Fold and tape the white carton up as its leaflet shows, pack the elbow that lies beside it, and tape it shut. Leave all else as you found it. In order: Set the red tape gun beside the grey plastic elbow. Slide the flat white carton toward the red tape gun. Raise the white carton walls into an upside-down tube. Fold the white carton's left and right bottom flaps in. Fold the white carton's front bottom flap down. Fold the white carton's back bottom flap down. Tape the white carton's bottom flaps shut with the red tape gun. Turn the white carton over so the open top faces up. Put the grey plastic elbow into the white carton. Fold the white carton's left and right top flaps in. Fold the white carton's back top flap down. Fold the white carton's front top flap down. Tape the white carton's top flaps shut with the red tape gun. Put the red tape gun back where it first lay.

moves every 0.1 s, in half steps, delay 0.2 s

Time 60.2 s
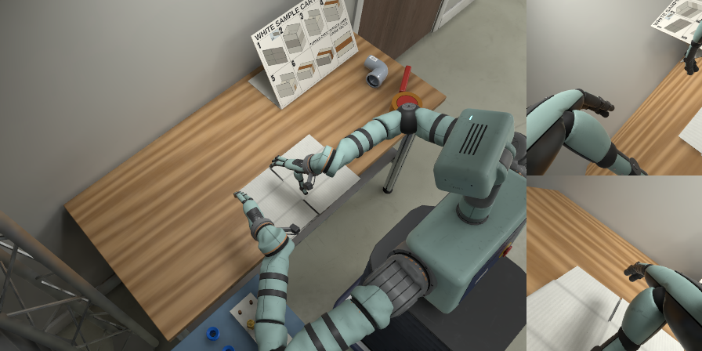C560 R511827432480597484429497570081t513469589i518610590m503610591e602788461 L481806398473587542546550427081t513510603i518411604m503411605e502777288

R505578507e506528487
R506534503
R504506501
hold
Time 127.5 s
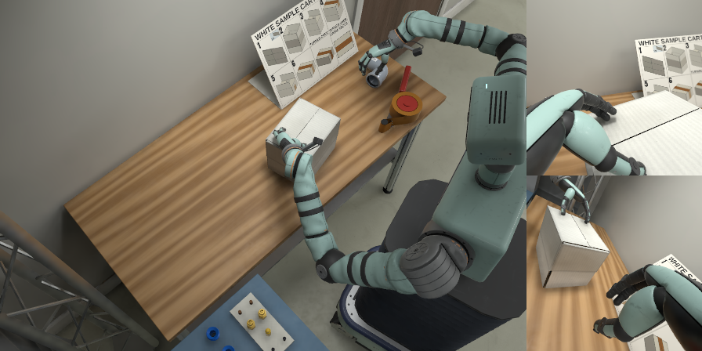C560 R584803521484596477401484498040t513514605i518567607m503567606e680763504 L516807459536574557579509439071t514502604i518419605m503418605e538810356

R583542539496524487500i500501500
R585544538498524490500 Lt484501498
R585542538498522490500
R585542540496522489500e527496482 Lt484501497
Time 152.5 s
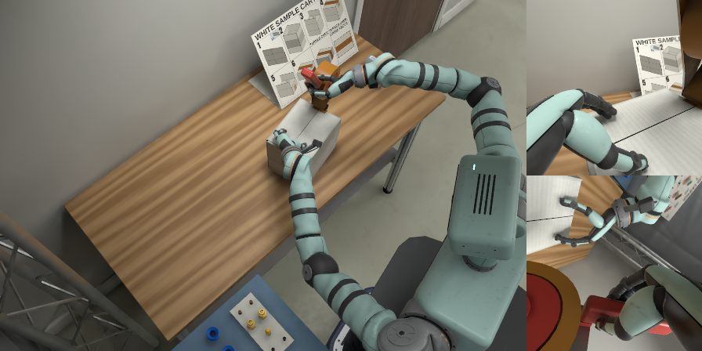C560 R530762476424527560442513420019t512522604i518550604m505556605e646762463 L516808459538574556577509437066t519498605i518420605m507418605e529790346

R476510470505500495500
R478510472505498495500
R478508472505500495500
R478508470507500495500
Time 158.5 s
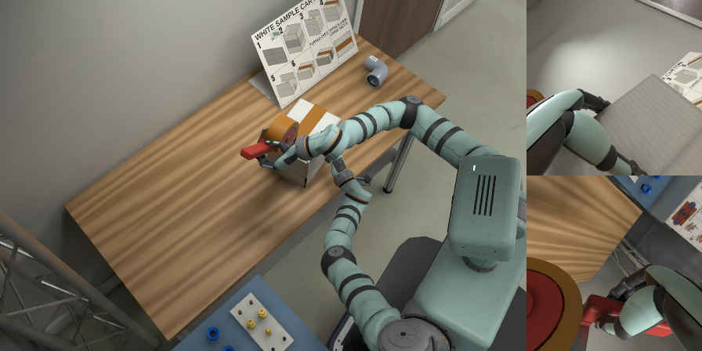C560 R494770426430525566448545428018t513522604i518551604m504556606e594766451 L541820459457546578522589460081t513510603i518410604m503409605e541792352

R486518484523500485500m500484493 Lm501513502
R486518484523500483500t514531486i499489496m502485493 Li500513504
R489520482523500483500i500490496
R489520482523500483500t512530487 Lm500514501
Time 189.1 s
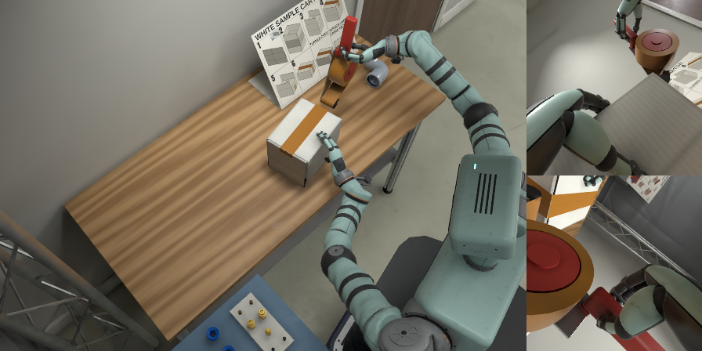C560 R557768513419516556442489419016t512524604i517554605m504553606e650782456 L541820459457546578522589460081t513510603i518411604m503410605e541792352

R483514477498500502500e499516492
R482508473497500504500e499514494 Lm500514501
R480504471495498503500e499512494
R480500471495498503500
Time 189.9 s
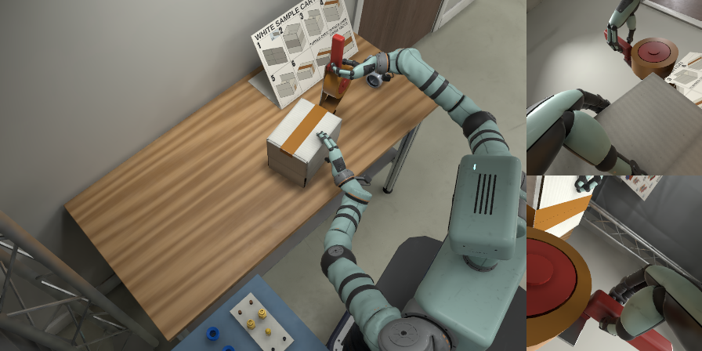C560 R549774503418517555442483420016t508525604i518552605m504554606e651789453 L541820459457546578522589460081t513510603i518411604m503410605e540792352

R482498473497500504500t510525490i498488495
R489496482
hold
Rt513526490m499488495
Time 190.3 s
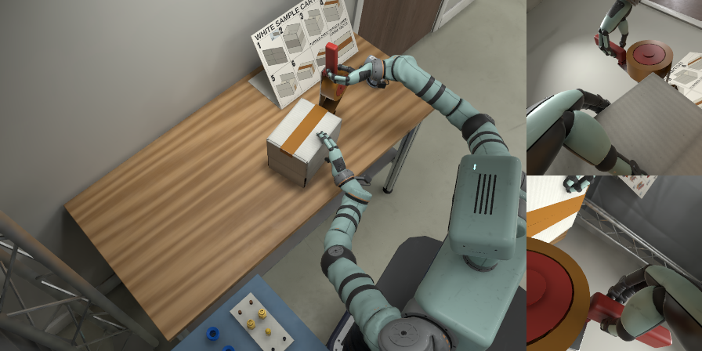C560 R546774497418516555443480421016t507525603i520551604m504555606e651790452 L541820459457546578522589460081t513510603i518411604m503410605e541792352

hold
R498496498498500502500
Rt514526489
hold
Rt516526489i498488495
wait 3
Rt516527489
hold
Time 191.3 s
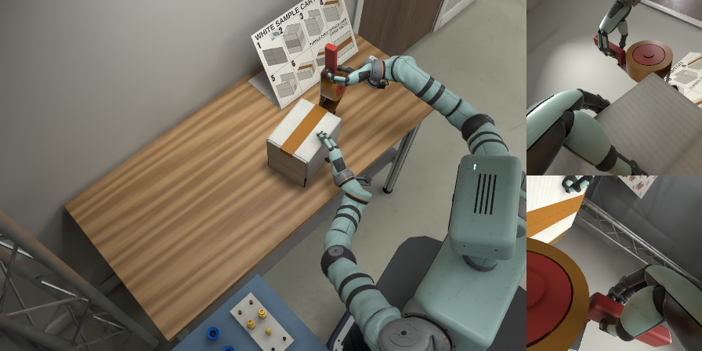C560 R546774497418516555443480421016t508524604i519551604m504555606e651791452 L541820459457546578522589460081t513510603i518411604m503410605e540792352

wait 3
Rt516528488 Li499515503
hold
Lm501514501
hold
R497494493493500505500t516533484i498485493m500486494
R494494489486500510500t516534483i498484493m500485494
R490496486479500515500m500485493
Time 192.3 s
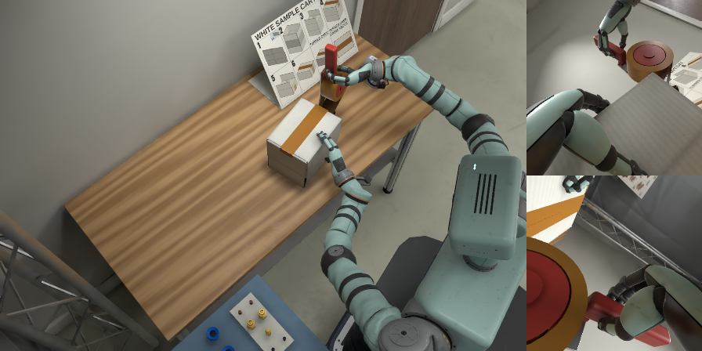C560 R546774497418516555443480421017t510524604i519551604m504555606e651791452 L541820459457546578522589460081t513510603i518411604m504410605e540792352

R490496484477500517500t517535482m500484493
R490496484477500517500t519535482e490524486
R490496484477500517500e490524486
R492490489481500515500e489518490
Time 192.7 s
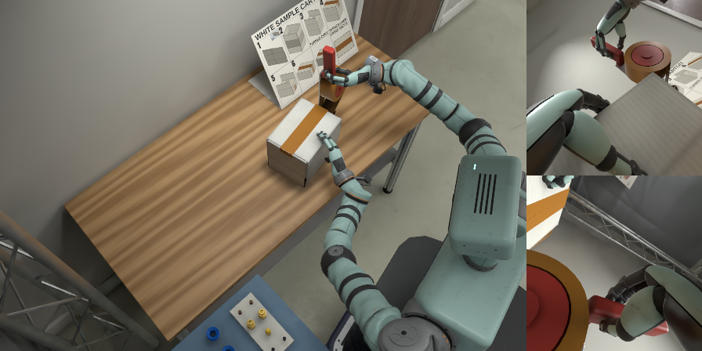C560 R544774495417515553445466424016t507523604i519549604m504556606e649794450 L541820459457546578522589460081t513510603i518411604m504410605e540792352

R495482491489500508500t523536482i498488495m500482492e494506497
R497474493e497494504
R497472495e499490506
R499472496m498481491
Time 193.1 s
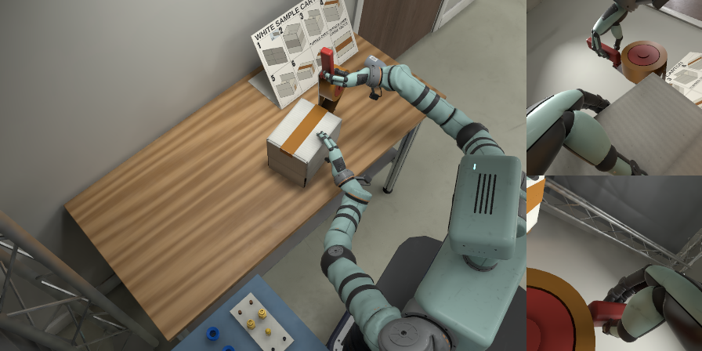C560 R543773494416514552448454428016t503524603i519547603m505556606e648797449 L541820459457546578522589460081t513510603i518411604m504410605e540792352

R499472496 Lm500513501
R498478498 Lm500513502
R498488498i498488494m497480490
Li500515504
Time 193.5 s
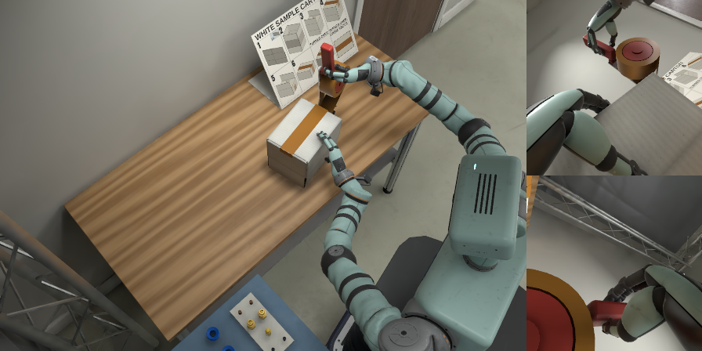C560 R543767493416515552448454428015t503524603i519547604m507556606e649793451 L541820459457546578522589460081t513510603i518411604m504410605e541792352

hold
hold
R499496496
Lm500514501
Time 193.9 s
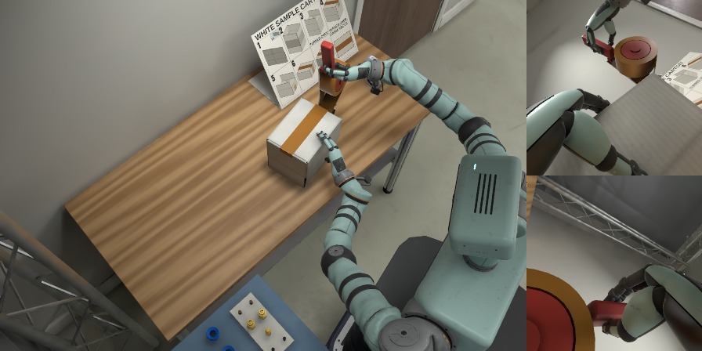C560 R543766493416514552448454428015t503524603i518548604m507555606e649793451 L541820459457546578522589460081t513510603i518411604m503410605e541792352

R498496498500500500500
R500494500507500495500
R504492503511500492500
R504490503511500492500 Li500515503
R504488503514500488500
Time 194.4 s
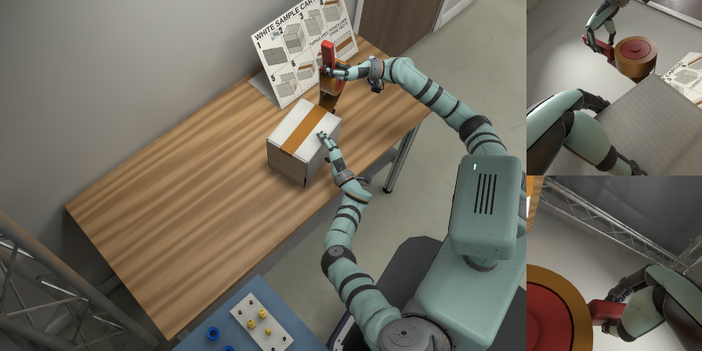C560 R543766494416515552447459426016t505524604i518548604m507555606e649792452 L541820459457546578522589460081t513510603i518411604m503410605e541792352

R503482505521500483500
R500478500527498482500
R494480489527498480500e509450518
R487484480523500483500
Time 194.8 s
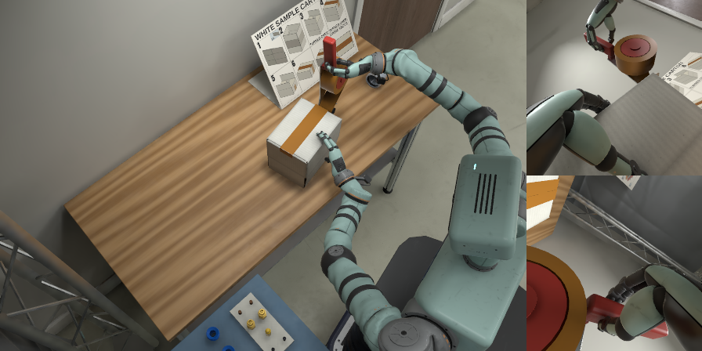C560 R544763495418516555443477421017t510523604i518550604m506554606e651785455 L541820459457546578522589460081t513510603i518411604m503410605e541792352

R480492471514500490500t515536481i498485493m498483491
R477496464507500493500
R475496464507500495500
R475498464507500497500i500486494m499485492
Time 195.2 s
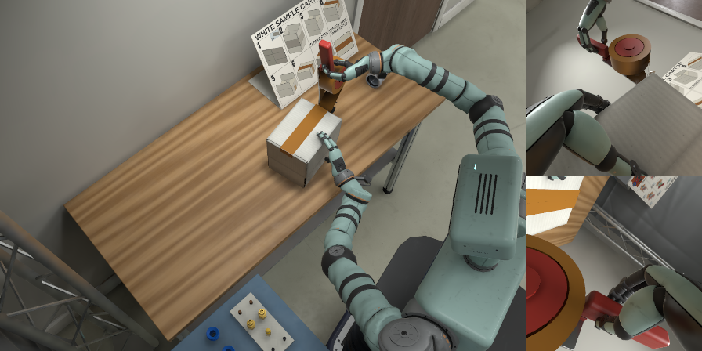C560 R541762491420516557442497419017t513522605i517550604m505553606e652776458 L541820459457546578522589460081t513510603i518411604m503410605e541792352

R473498463505500497500
R473498463505498497500
R473500463505498497500m501485493
R473500463503500494500
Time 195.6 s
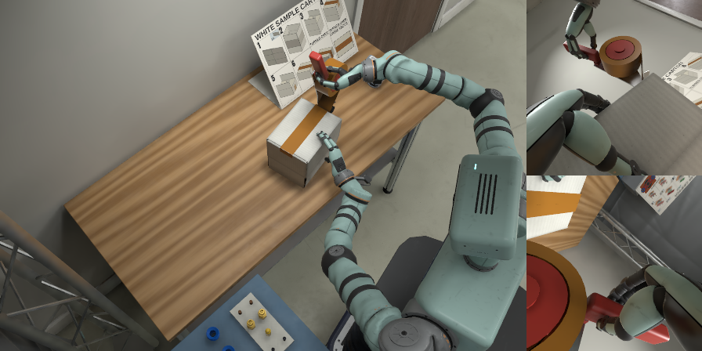C560 R536762484421516559441505419018t511522604i517550604m502554606e651771460 L541820459457546578522589460081t513510603i518411604m503410605e541792352

R475498464503500496500
R475500464505500497500
R475504466505498497500 Lm501514502
R477506466505498495500
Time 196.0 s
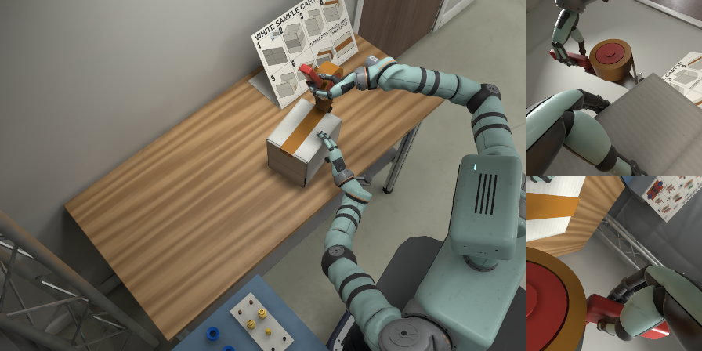C560 R531762477421516560442513420018t510523604i517550604m503555606e648767461 L541820459457546578522589460081t513510603i518411604m503410605e541792352

R478510470505500495500 Lm500514502
R476510472505500495500
R476512470505500495500
R478510470505500495500
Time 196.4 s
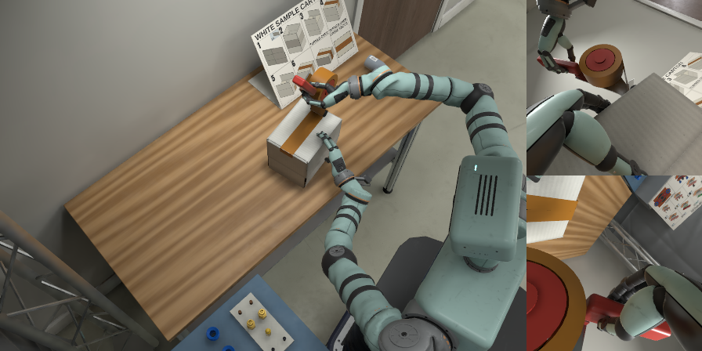C560 R526763470422515561443521421018t510523604i517550604m503555606e643767462 L541820459457546578522589460081t513510603i518411604m504410605e541792352

R478510470505500495500 Li499515503
R475508468505500495500m500483492
R472508461503498496500 Lm500514501
R470504457502498498500
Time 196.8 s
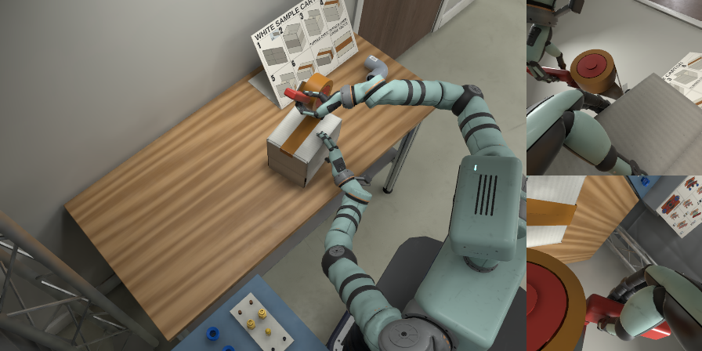C560 R521765463423515562444529423018t510523604i517550604m503555606e637769462 L541820459457546578522589460081t513510603i518411604m504410605e541792352

R468504457502500498500
R468506457500500498500m502484492
R468504457500500498500
R468504457500500500500
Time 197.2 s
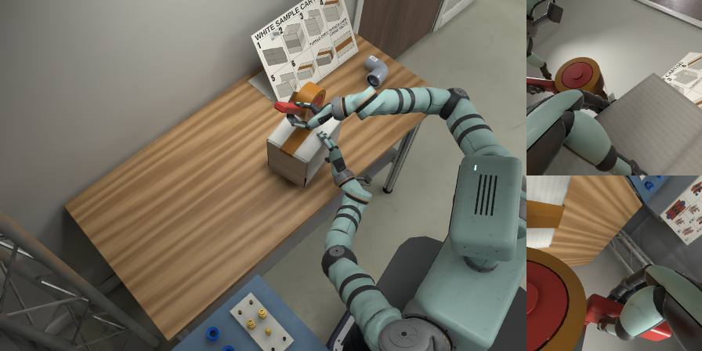C560 R515766454423515562445535424018t510523604i517550604m501555606e628771461 L541820459457546578522589460081t513510603i518411604m504411605e541792352

R468504457500500500500
R468504457500500498500
R470504459500500498500
R470504461500498500500
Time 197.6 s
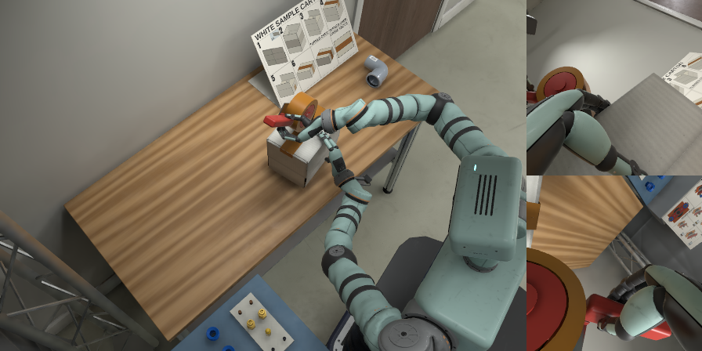C560 R508767445424515563446538425018t510523604i517550604m502556606e618773459 L541820459457546578522589460081t513510603i518411604m504411605e541792352

R470502461500498500500
R472504459502500498500
R472504459
R472504461500500500500
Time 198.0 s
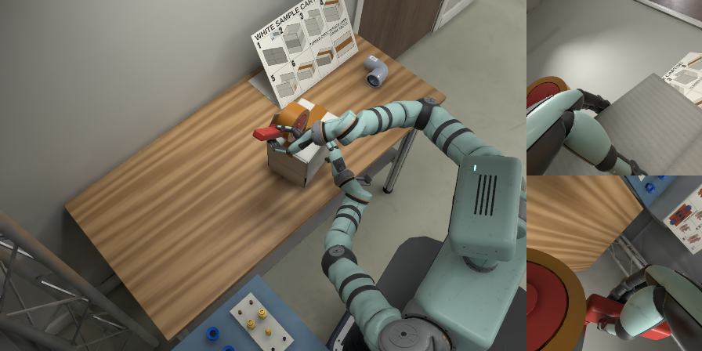C560 R502768436424515563447541426018t510523604i517550604m502556606e608774456 L541820459457546578522589460081t513510603i518411604m504411605e541792352

R472502461500500500500 Lm500513501
R477502468500500500500
R489500482
hold
